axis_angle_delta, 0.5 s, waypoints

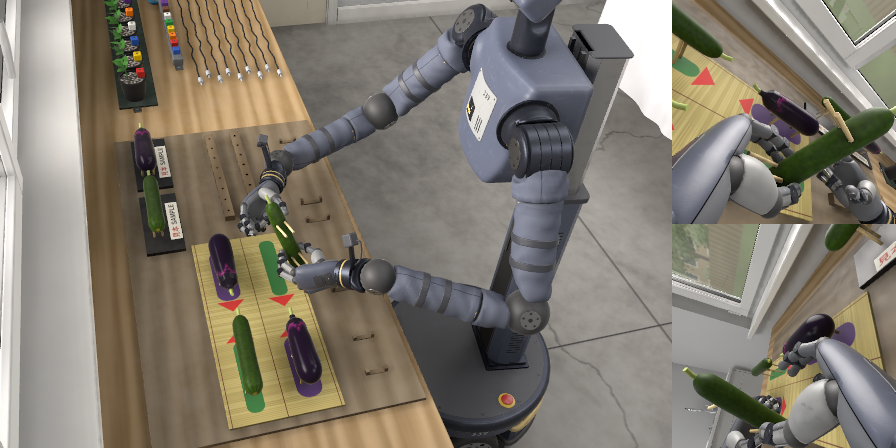R 583 69 879, -30 94 17, 89 34 -29, 66, tips 15 6 125, 24 87 125, 6 87 125, -10 40 66, -21 39 60. L 534 157 863, 33 -91 -23, -88 -39 28, 28, tips 14 -24 124, 24 -67 125, 6 -68 125, -10 -43 56, -22 -42 51. Base. Camera 653 1295 2042, -13 -71 -69, -99 12 6

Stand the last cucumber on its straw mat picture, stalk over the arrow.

right position: -0.4 -0.2 -0.1; rotation: 0.89 0.46 0.03 4.5; gripper: 6.6; thumb: 0.0 0.0 0.0; index: 0.0 0.0 0.0; middle: 0.0 0.0 0.0; ring: 0.0 0.0 0.0; little: 0.0 0.0 0.0
left position: 0.8 -1.3 0.1; rotation: -0.94 -0.12 0.30 4.2; gripper: 1.4; thumb: 0.3 -2.3 -0.7; index: -0.2 1.4 -0.4; middle: 0.0 1.2 -0.4; ring: 0.0 0.1 0.0; little: 0.1 0.0 0.0
base: 0.0 0.0 0.0
